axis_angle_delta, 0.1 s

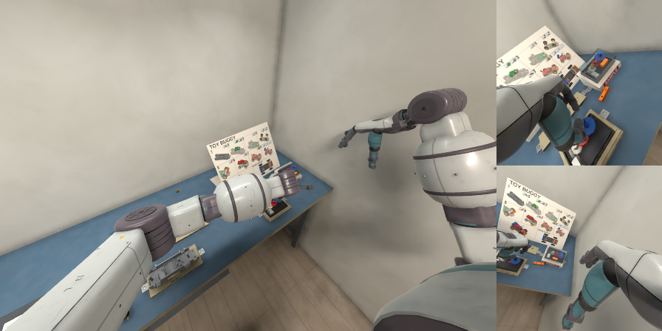R 522 -602 333, 0 0 -100, 100 0 0, 119, tips 21 -14 152, 30 130 154, 6 130 155. L 637 -343 66, 7 -2 -100, -98 20 -7, 8, tips 24 -38 133, 26 -78 136, 9 -54 91. Base. Camera 163 -28 708, 73 -25 -64, -33 -94 0

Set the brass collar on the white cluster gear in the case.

right position: 0.0 0.0 0.0
left position: 4.2 -0.4 0.5; rotation: 0.23 0.67 -0.71 0.7; gripper: 0.7; thumb: 0.0 0.0 0.0; index: 0.0 0.0 0.0; middle: 0.0 0.0 0.2
base: 0.0 0.0 0.0
